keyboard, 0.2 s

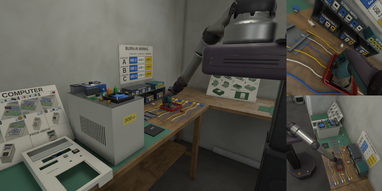R 179 398 1125, 0 100 -1, -70 1 72, 2, tips 15 36 124, 16 60 125, 6 45 63, -10 42 56, -22 41 51. Base. Camera 422, 0 26 97, 100 0 0

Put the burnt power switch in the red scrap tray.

> x2 thumb -2 -20 9 index -4 18 9
